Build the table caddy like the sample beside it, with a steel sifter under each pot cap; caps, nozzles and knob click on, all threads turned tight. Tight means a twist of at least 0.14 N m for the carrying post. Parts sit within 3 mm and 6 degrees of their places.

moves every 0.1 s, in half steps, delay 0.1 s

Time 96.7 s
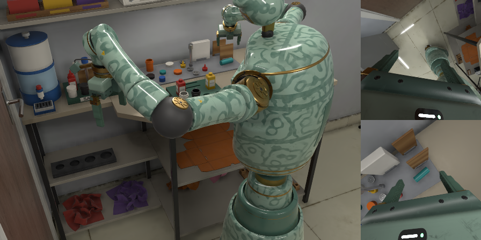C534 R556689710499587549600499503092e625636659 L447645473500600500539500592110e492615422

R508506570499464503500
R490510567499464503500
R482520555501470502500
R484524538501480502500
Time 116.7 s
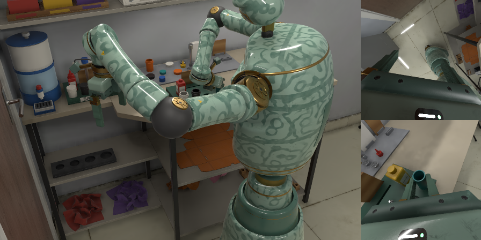C534 R539706624543562566584501445027e538633645 L447645473500600500539500592110e492615422

R500500500
R500506500
R502514499
R502516499
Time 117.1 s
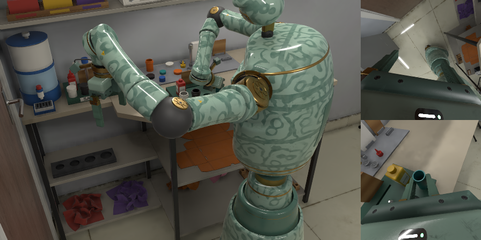C534 R538706624543561566584501445027e537633645 L447645473500600500539500592110e492615422

R500512500
R500508500
R500504500500500500510
R502502499500500500507
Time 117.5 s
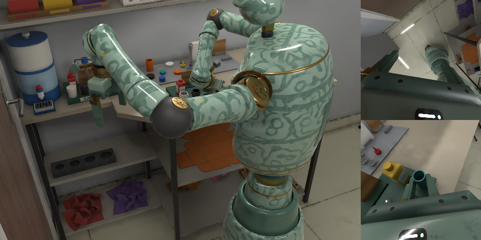C534 R538709624543561566584501445027e537636645 L447645473500600500539500592110e492615422

R502496499e504504502
R502480499
R500460500
R501434502
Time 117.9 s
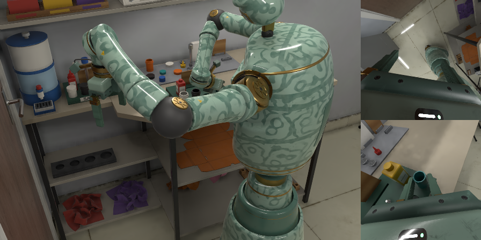C534 R539708624543561566584501445034e537635645 L447645473500600500539500592110e492615422

R504416510500498500500e515410502
R510426539497492502500 Le503498498
R518450571494484501500e586450555
R524474593490478504500e615480568
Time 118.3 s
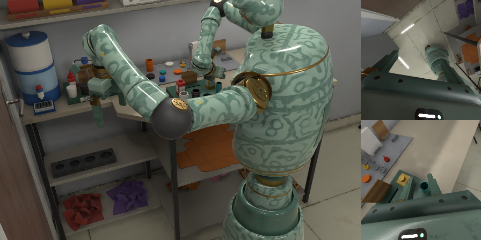C534 R539693627540562567585501448034e542620647 L447645473501600500539500592110e492615422

R526496599490474504500e629518573
R521504600490474504500
R521506600490474504500
R526506599490474504500
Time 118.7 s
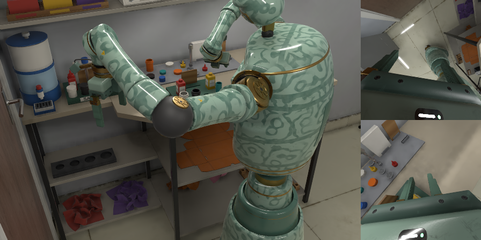C534 R543690648527568568593501463034e570622662 L447645473500600500539500592110e493614422

R527506601492474502540
R529504602491476501540
R529504604491474501540
R526504604492474502518
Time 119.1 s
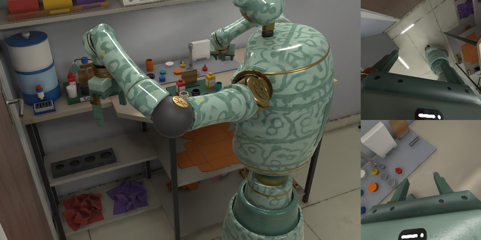C534 R548691669513574566598500480074e604636666 L447645473500600500539500592110e493614422

R526504604491474501500
R526506599491474501500
R524506600489474502500e562514467
R524506600488474500500e547518473
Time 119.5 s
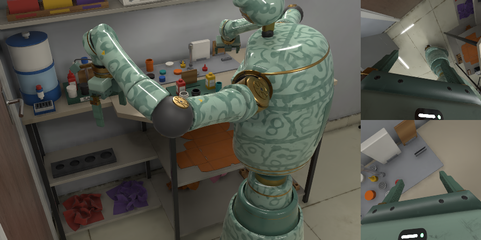C534 R553692690501578562600500499092e624639659 L447645473500600500539500592110e493614422

R525504602488472500500e533512482
R527504601490472499500e517506490
R523504599490474499500
R501504593490474499500
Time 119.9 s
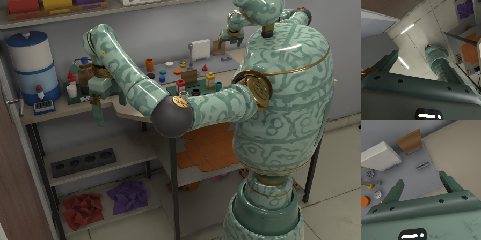C534 R557693712490583555598500518092e631641656 L447645473500600500539500592110e493614422

R477504582492474498500
R467512558494480499500
R469518533497488499500
R483512515
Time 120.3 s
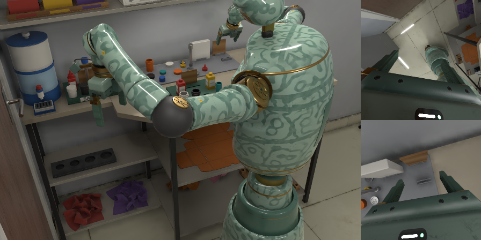C534 R554694728482586547594500534092e623639660 L447645473500600500539500592110e493614422

R496504505500498500500
R500500500
hold
hold
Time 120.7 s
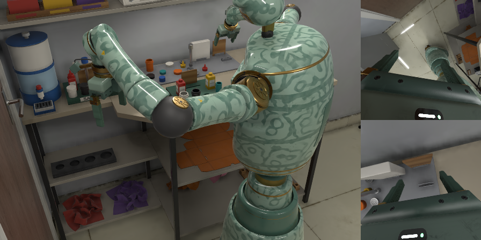C534 R552696730481587546593500537092e620639661 L447645473500600500539500592110e493614422

hold
R497502514
R490506530
R483512545
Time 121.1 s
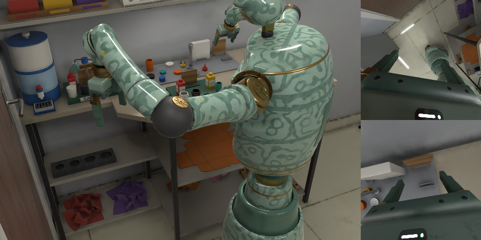C534 R552696731481587546593500537092e620638661 L447645473500600500539500592110e493614422

R480514555
R482514551
R488512538
R494516520502500499500
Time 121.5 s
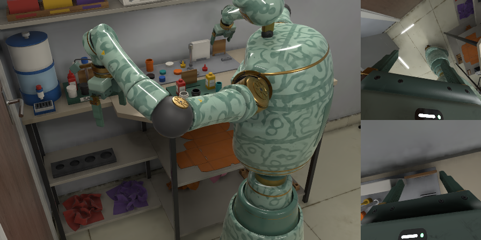C534 R548699741481587546593501537092e608637665 L447645473500600500539500592110e493614422

R498516508
R500512504
R501506502
R500502500
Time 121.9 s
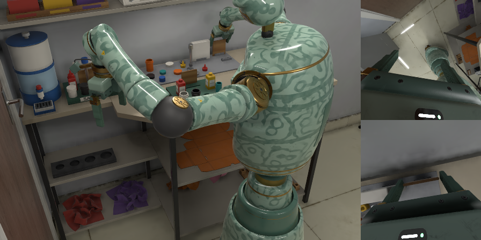C534 R547702744482587547593500537092e604638666 L447645473500600500539500592110e493614422

hold
R500498500500500500460
R500498500500500500460
R500498500500500500460
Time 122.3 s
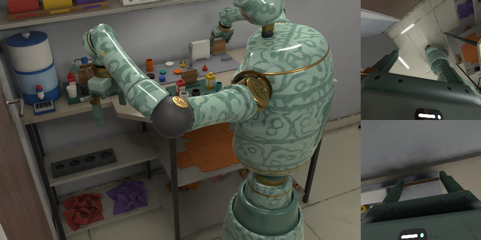C534 R547703744482587547593500537083e604638666 L447645473500600500539500592110e493614422

R500500500500500500490
R502496499500500500490
R502482499500500500490
R502464499
R502462492
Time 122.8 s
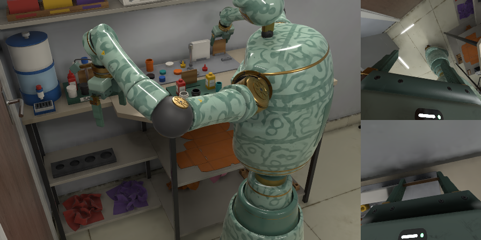C534 R547701744482587547593500537079e604637666 L447645473500600500539500592110e493614422

R504470483
R511484468
R516494453
R510498444
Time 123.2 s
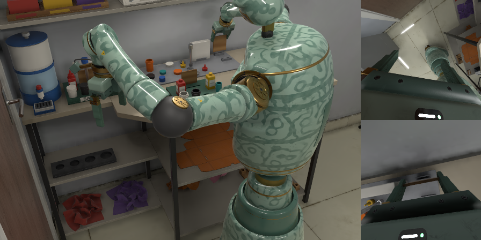C534 R548695740482587547593500537079e610637664 L447645473500600500539500592110e493614422

R496494444
R486494450
R483492457
R483488461
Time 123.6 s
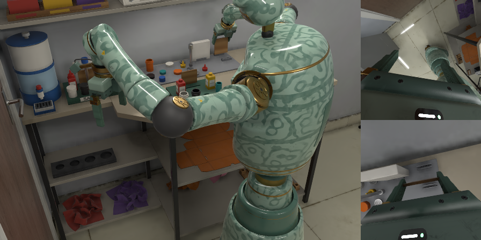C534 R548694729482586547593500537079e617638662 L447645473500600500539500592110e493614422

R479482454
R470474436500498500500
R461470418
R457472407
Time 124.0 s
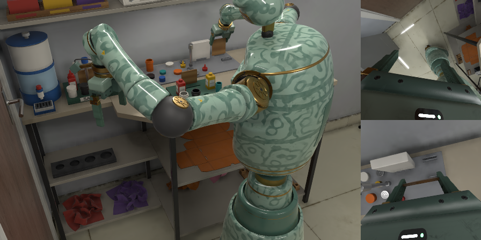C534 R543691719481586547593500537079e619638662 L447645473500600500539500592110e493614422

R454474402
R453478400
R453478400500500500500
R453478400e457486514
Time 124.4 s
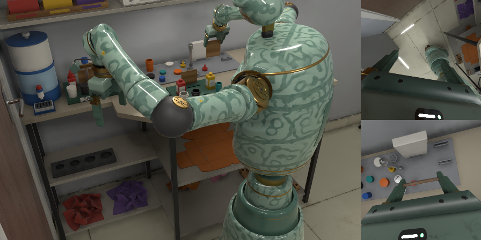C534 R534685698481586547593500537079e617637662 L447645473500600500539500592110e493614422

R453478400e447478514 Le502500499
R453478400e439472516
R453476400
R454478402
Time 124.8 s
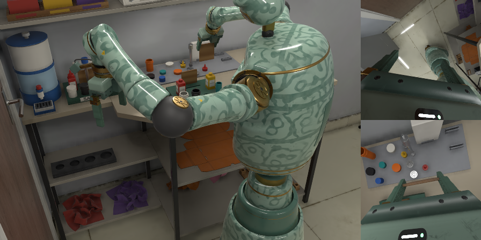C534 R524681677481586547593500537079e607633665 L447645473500600500539500592110e493614422

R454478406500500500500
R463484420
R471490438
R481498458500498500500
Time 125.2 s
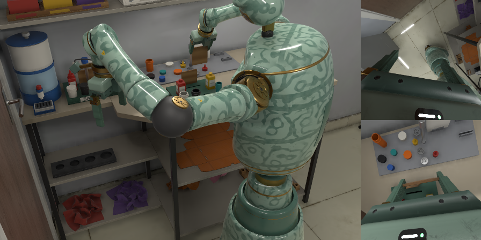C534 R515677658481586547593500537079e590627666 L447645473500600500539500592110e493614422

R486506469
R487526471
R485544467
R483562461e448508492
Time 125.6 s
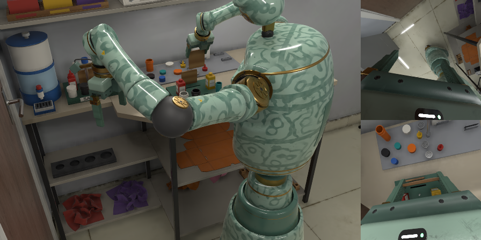C534 R512679650481587546593500538079e582625665 L447645473500600500539500592110e493614422

R482572459
R487562468
R494544483
R499522494
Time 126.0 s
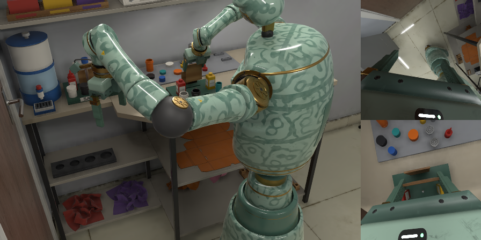C534 R508692642481587546593500538079e572628663 L447645473500600500539500592110e493614422

R501508497500500500500
hold
hold
R496500500498500501500
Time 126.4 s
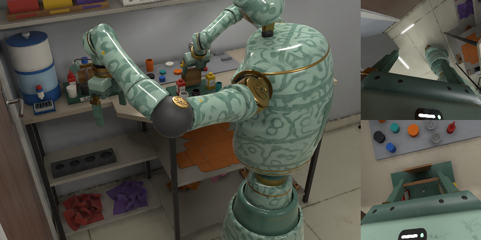C534 R508696641481587546593500538079e570629663 L447645473500600500539500592110e493614422

R494504501
R496504500496500505500
R500502500496500509500
R504502500496500512500
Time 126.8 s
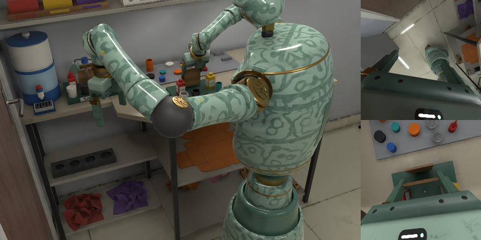C534 R507696641480587545593502538079e570630663 L447645473500600500539500592110e493614422

R507504500495500510500
R504508500497500507500
R503512501
hold
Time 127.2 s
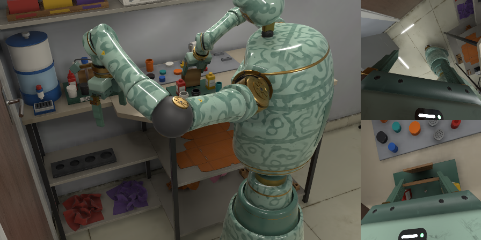C534 R508697641474587542592509538079e575632665 L447645473500600500539500592110e493614422

R501506502
R501506506
R502506508
R503506505500500500500
